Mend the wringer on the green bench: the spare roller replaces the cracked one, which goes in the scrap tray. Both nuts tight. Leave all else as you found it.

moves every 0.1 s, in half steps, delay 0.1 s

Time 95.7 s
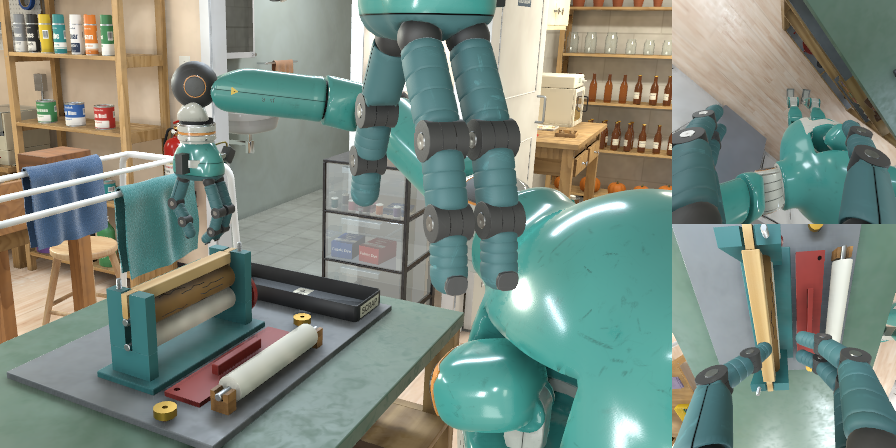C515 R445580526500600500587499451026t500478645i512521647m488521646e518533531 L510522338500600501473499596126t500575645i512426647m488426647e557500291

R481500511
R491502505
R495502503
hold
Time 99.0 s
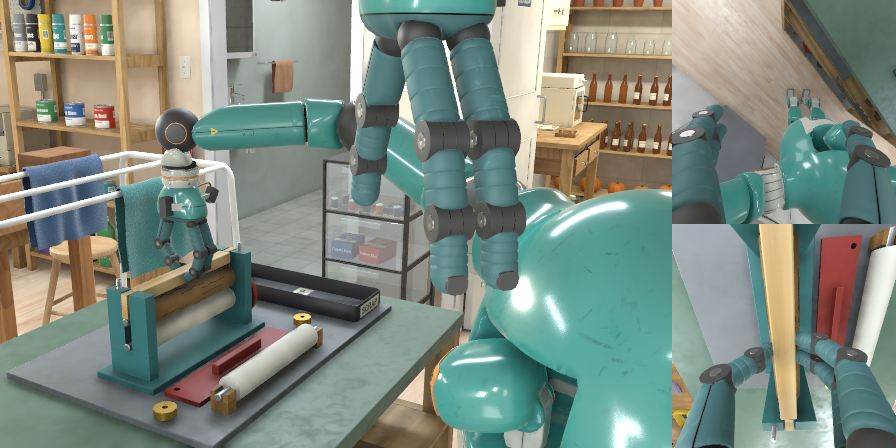C515 R439599530500600500587500451018t500483645i512518646m488518646e513538530 L511522338500600501473499596126t500575645i512426647m488426647e557500291

R500480500
R500462500
R500446500
R503436498
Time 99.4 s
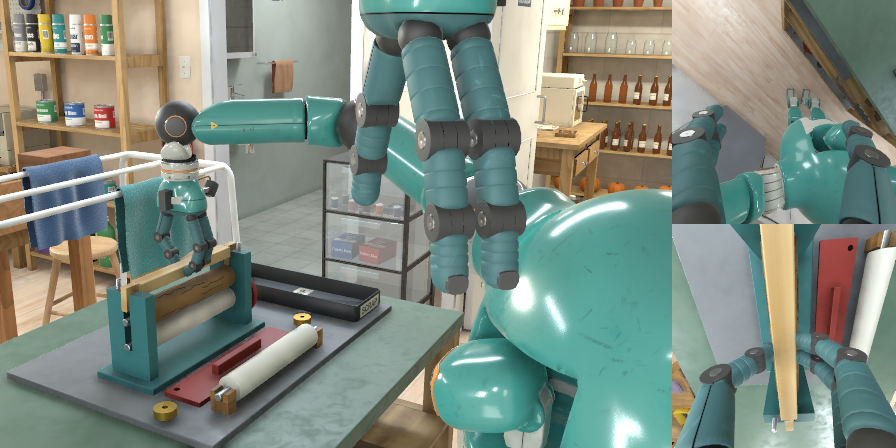C515 R439595530500600500587500451017t500483644i512518646m488518646e514537530 L511522338500600501473499596126t500575645i512426647m488426647e557500291

R511432491
R533448477
R562474456
R582496442
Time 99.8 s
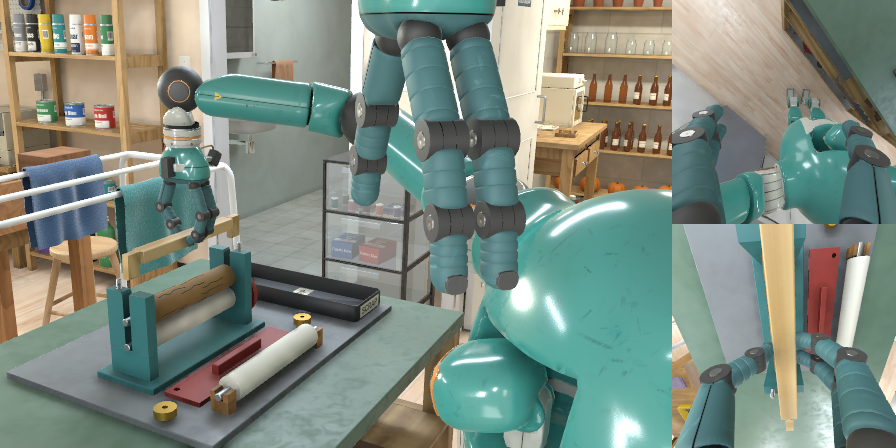C515 R442582527500600500587500451017t500483644i512518646m488518646e516534530 L510522338500600501473499596126t500575645i512426647m488426647e557500291

R587512439
R584530441e570482514
R579546444e561490511
R571558446
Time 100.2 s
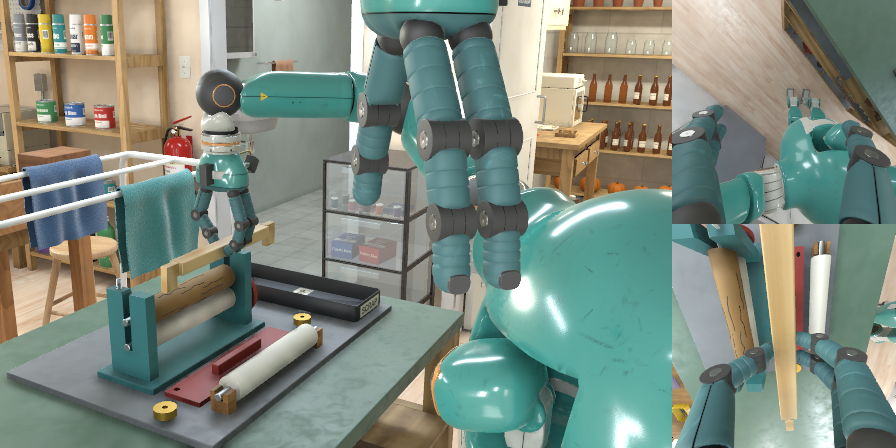C515 R460584515500600501587501451017t500483644i512518646m488518646e532529534 L511521338500600501473499596126t500575645i512426647m488426647e557500291

R567568451
R566572454
R566570454
R564570455
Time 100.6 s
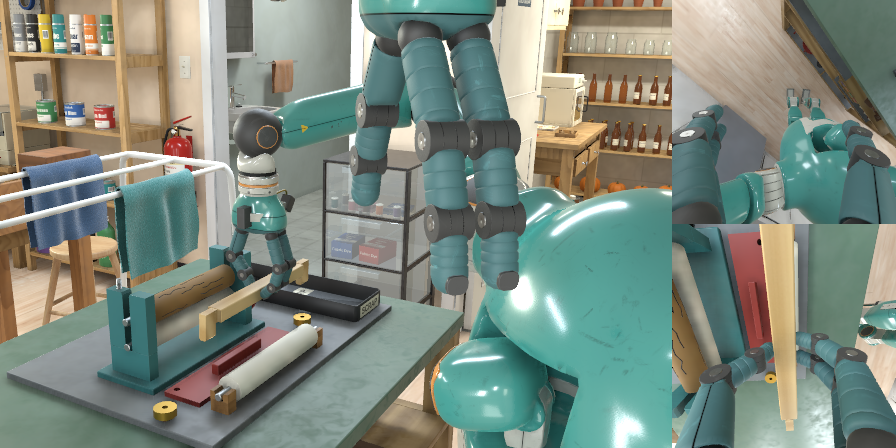C515 R475598504500600501587501451017t500483644i512518646m488518646e541527535 L511522338500600501473499596126t500575645i512426647m488426647e557500291

R564572455
R555576462
R536582475e479510503
R519578485e468516504
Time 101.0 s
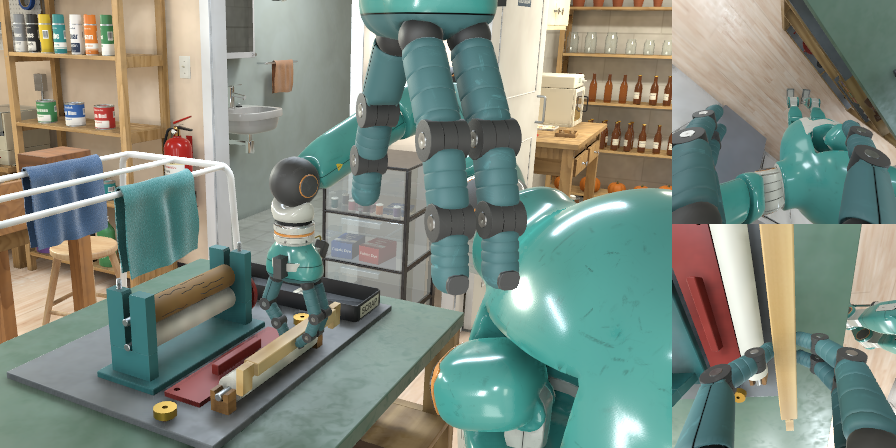C515 R488614495500600501587500451017t500483644i512518646m488518646e544525534 L511522338500600501473499596126t500575645i512426647m488426647e557500291

R506558494
R502540499
R500526500
R500516500
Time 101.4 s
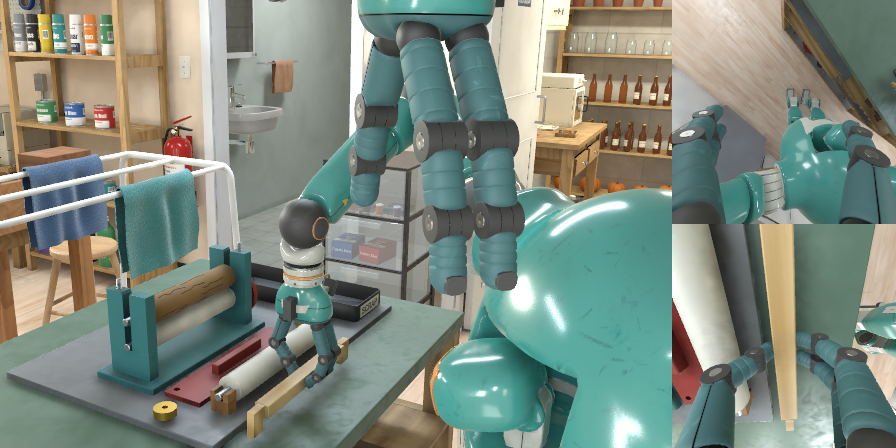C515 R490627493500600500587500451017t500483644i512518646m488518646e537528535 L510522338500600501473499596126t500575645i512426647m488426647e557500291

hold
R500502500
hold
Rt500530484i500473488
Rt500516493i500486495m500486495
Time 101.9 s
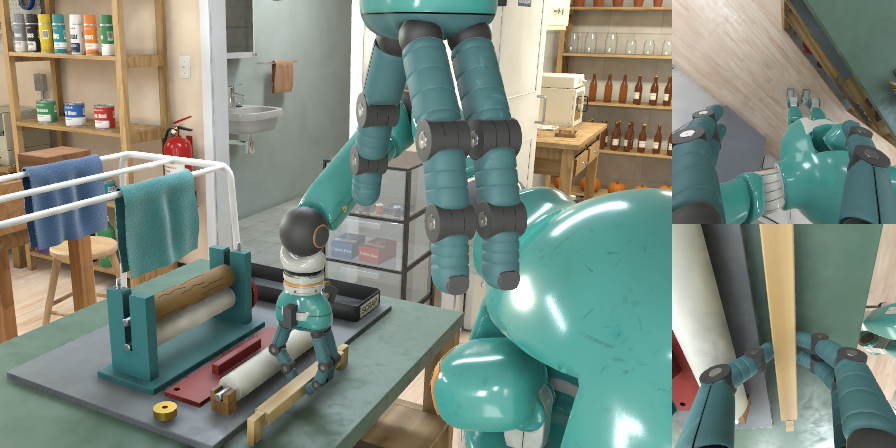C515 R490629493500600500587500451017t500483644i512518646m488518646e536529535 L511522338500600501473499596126t500575645i512426647m488426647e557500291

Rt500501500i500499500m500499500
Rt500499500i500501500m500501500
Rt500498500i500503500m500503500
Rt500497500i500504500m500504500
R500500500t500494500i500506500m500506500
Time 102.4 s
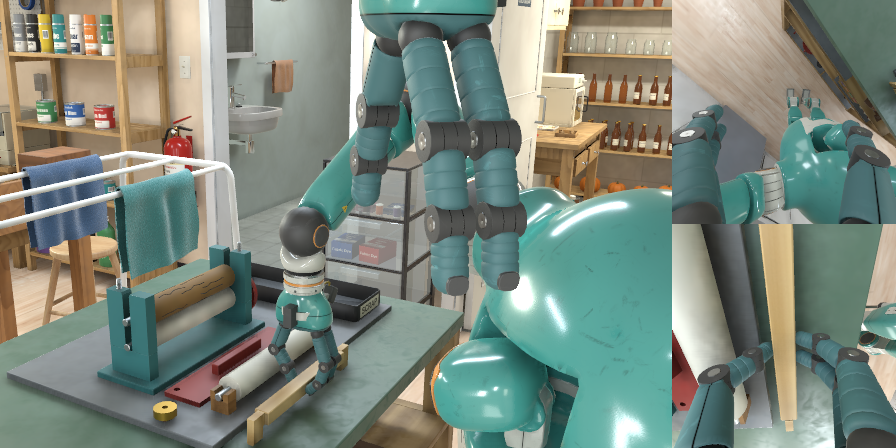C515 R490629493500600500587500451022t500481645i512520647m488520646e536529535 L511522338500600501473499596126t500575645i512426647m488426647e557500291

Rt500493500
Ri500504500
hold
Rt500499501
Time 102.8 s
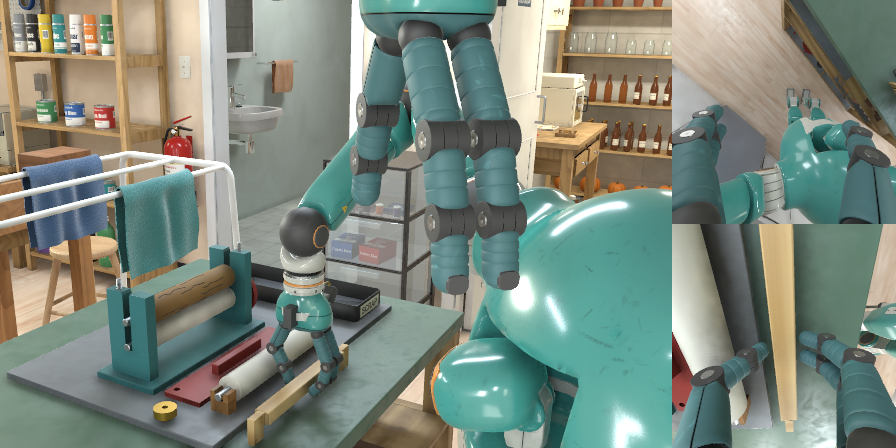C515 R491629493500600500587500451034t500474645i512525647m488525647e536529535 L511522338500600501473499596126t500575645i512426647m488426647e557500291

hold
hold
R500492500
R500482500
R500464500
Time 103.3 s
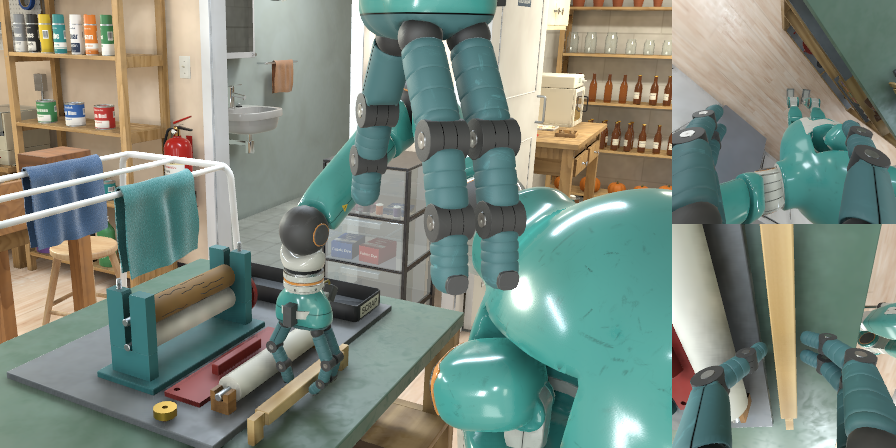C515 R490628493500600500587500451036t500473646i512526647m488526647e536529535 L511522338500600501473499596126t500575645i512426647m488426647e557500291

R500442500
R492424507
R478414517
R461418529e520502503
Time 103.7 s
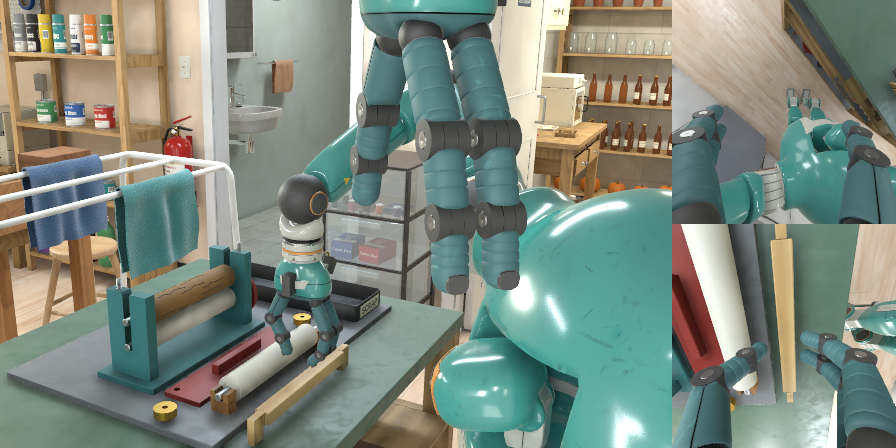C515 R489615494500600500587500451036t500473646i512526647m488526647e543526534 L511522338500600501473499596126t500575645i512426647m488426647e557500291

R445428538
R436436545
R432436547
R434438546
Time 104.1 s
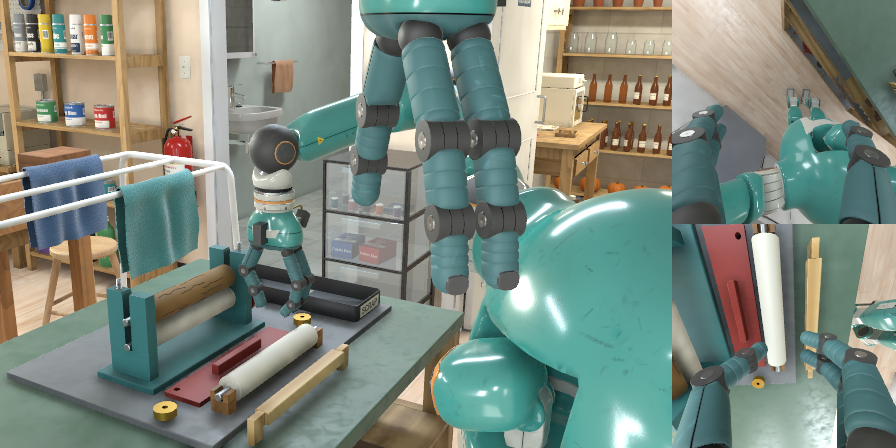C515 R478599502500600500587500451036t500473646i512526647m488526647e544526535 L511522338500600501473499596126t500575645i512426647m488426647e557500291

R432438547
R431444548
R428452552
R425464554
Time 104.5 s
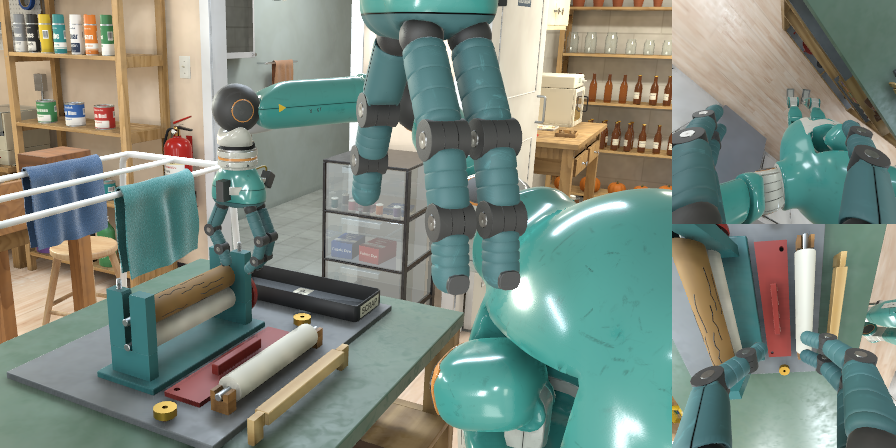C515 R463586513500600500587500451036t500473646i512526647m488526647e535528534 L511522338500600501473499596126t500575645i512426647m488426647e557500291

R420476557
R421488556
R426498553
R443500541
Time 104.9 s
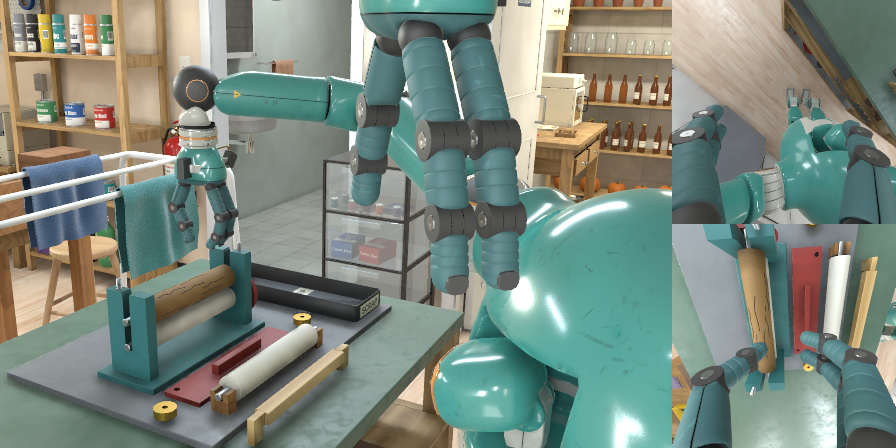C515 R446582524501600499587499452036t500473646i512526647m488526647e521532532 L511522338500600501473499596126t500575645i512426647m488426647e557500291

R465500527501500502500
R483500514
R492500507
R495500503
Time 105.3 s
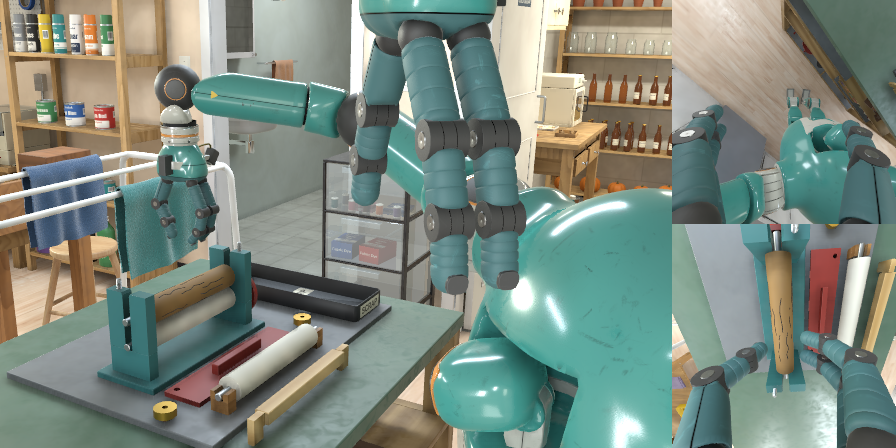C515 R439582529500600500588500452036t500473646i512526647m488526647e513535529 L511521338500600501473499596126t500575645i512426647m488426647e557500291

hold
hold
hold
hold
R500512500t500492500i500508500m500508500
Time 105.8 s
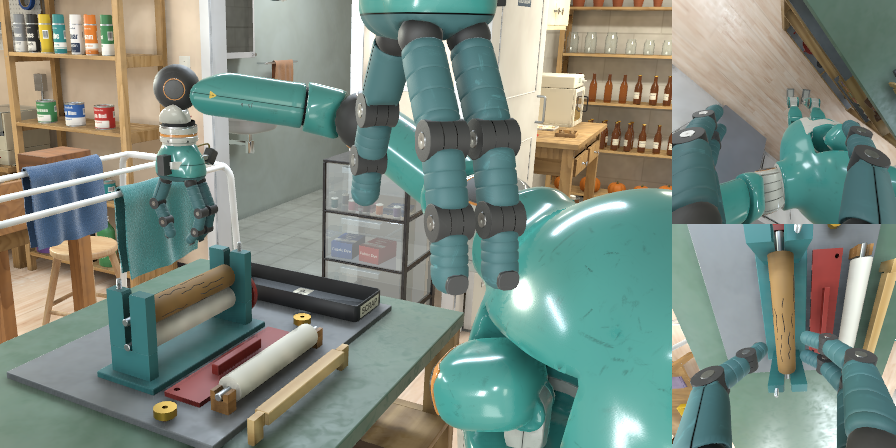C515 R439582530500600500588500452036t500473646i512526647m488526647e513535529 L511522338500600501473499596126t500575645i512426647m488426647e557500291

R500526500t500491500i500509500m500509500
R500544500
R500560500
R502568499
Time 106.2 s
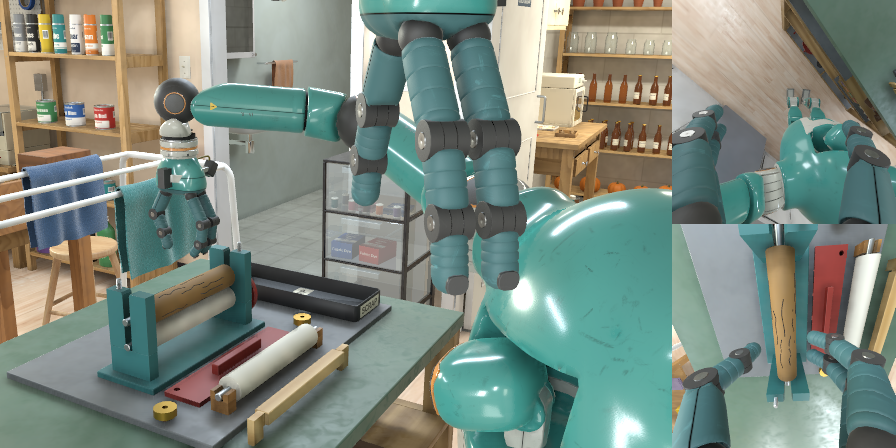C515 R439589530500600500588500452052t500465646i512534647m488534647e513536529 L511522338500600501473499596126t500575645i512426647m488426647e557500291

R502568499
R500562500
R500556500
R499542498
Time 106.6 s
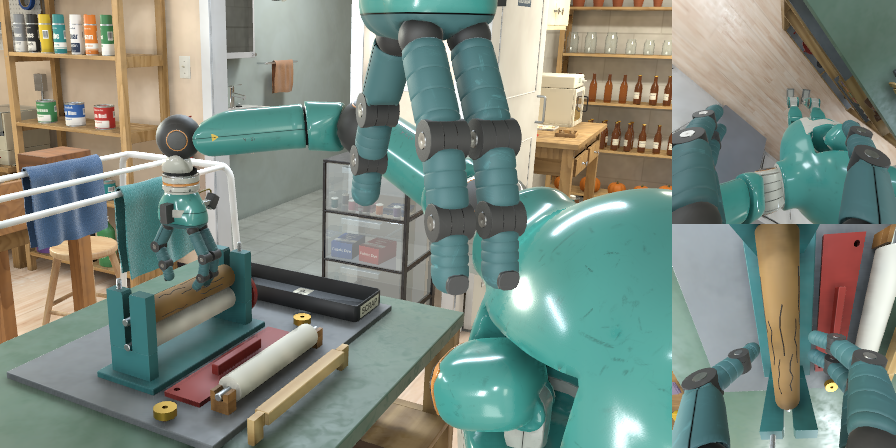C515 R439603530500600500587500452053t500464646i512535647m488534647e513538530 L511522338500600501473499596126t500575645i512426647m488426647e557500291

R500528500
R500514500
hold
hold
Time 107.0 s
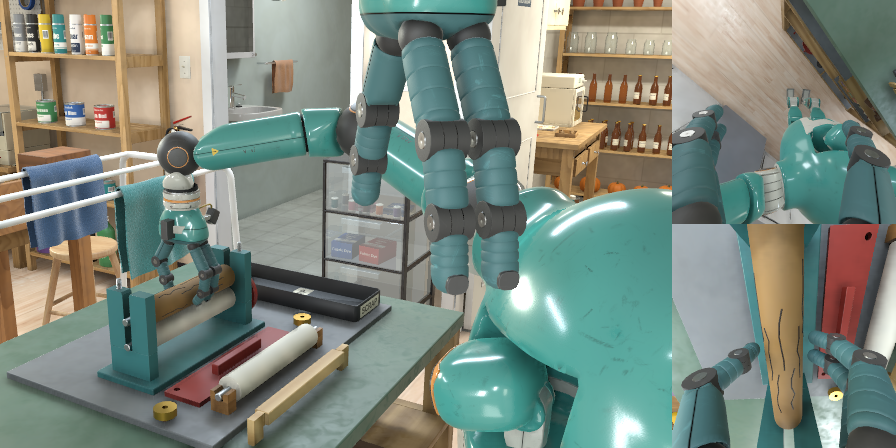C515 R439608529500600500588500452053t500464646i512535647m488534647e513539530 L511522338500600501473499596126t500575645i512426647m488426647e557500291

hold
Rt500505500i500495500m500495500
hold
Rt500505500i500495500m500495500
Rt500506500i500495500m500495500
Rt500506500i500495500m500495500
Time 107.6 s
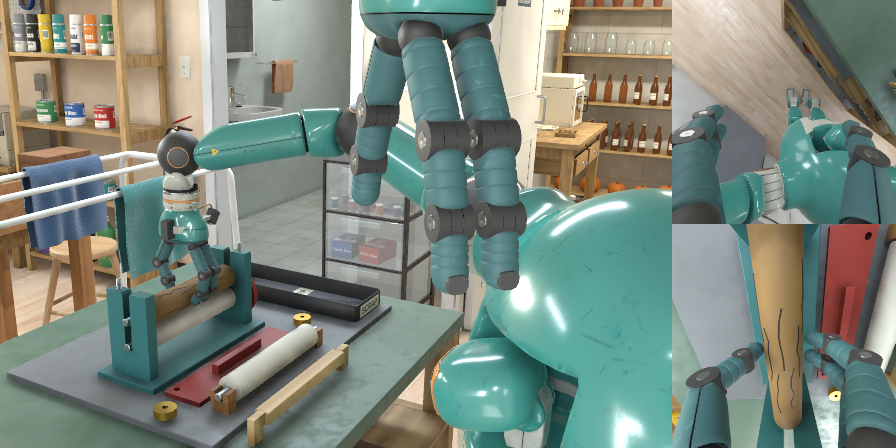C515 R439608529500600500588500452044t500469646i512530647m488530647e513539530 L511522338500600501473499596126t500575645i512426647m488426647e557500291

Rt500506500i500495500m500495500
Rt500500499i500499500m500499500
Rt500514496i500490498m500490498
Rt500527489i500481494m500480494
Rt500536483i500473490m500473490
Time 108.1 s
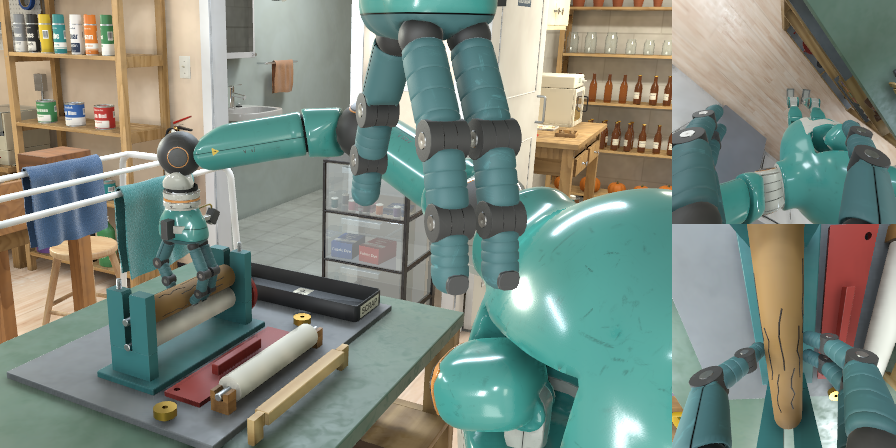C515 R439608529500600500588500452038t500472646i512527647m488527647e513539530 L511522338500600501473499596126t500575645i512426647m488426647e557500291

R500492500m500473490
R500480500i500472489m500472489
R500460500
R500440500
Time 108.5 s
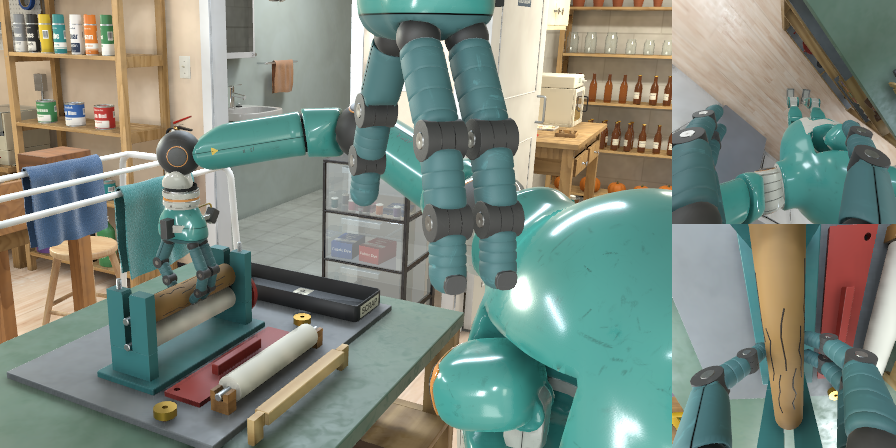C515 R439607529500600500588500452035t500475645i512527647m488527647e513539530 L510522338500600501473499596126t500575645i512426647m488426647e557500291

R500426500
R502424499
R505428504500502500500
R511430515500508500500
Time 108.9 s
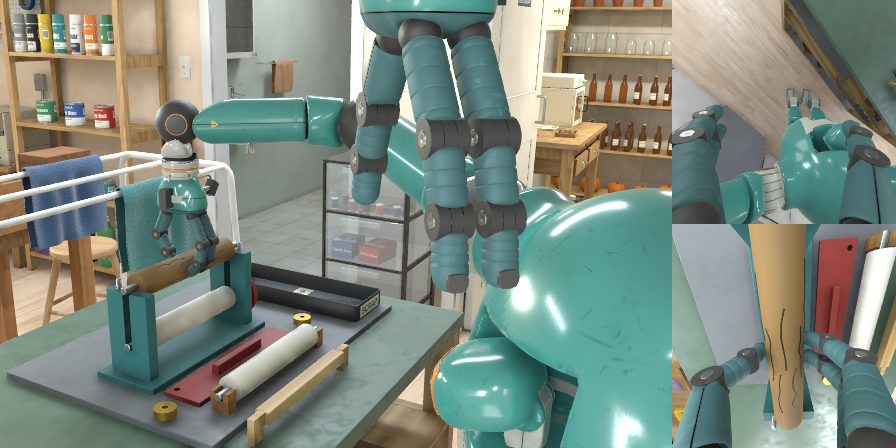C515 R439593530500600500588500452035t500475645i512527647m488527647e514537530 L511521338500600501473499596126t500575645i512426647m488426647e557500291

R526446538500522500500
R547472568500540500500
R563492591500552500500
R567498598500556500500
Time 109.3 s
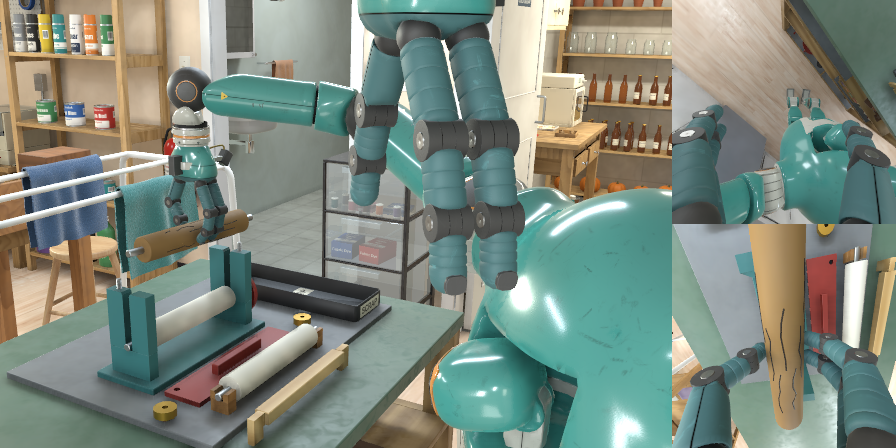C515 R444583538500600500578500438035t500475645i512527647m488527647e519534531 L510522338500600501473499596126t500575645i512426647m488426647e557500291

R567498598500558500500
R567496595500558500500
R566500593500556500500e531496510
R566506596501558497500
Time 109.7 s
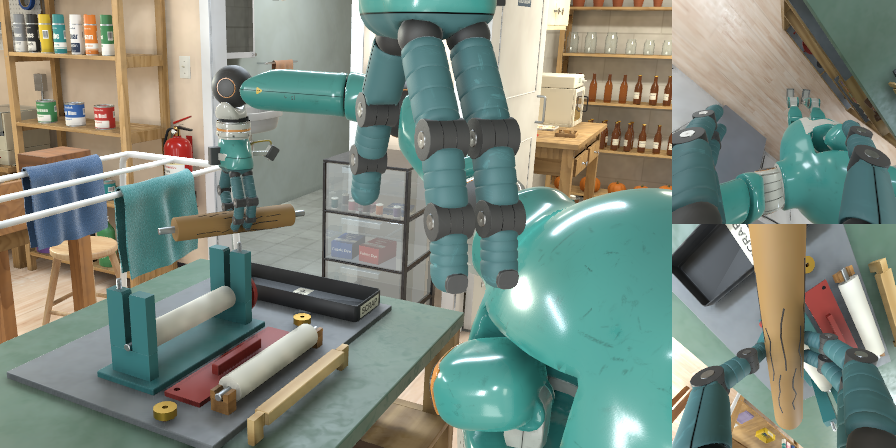C515 R459583558499600500546500411035t500475645i512527647m488527647e529530533 L511522338500600501473499596126t500575645i512426647m488426647e557500291

R562524589499560498500
R558548582502562499500
R549568571502560499500
R541584560500558500500
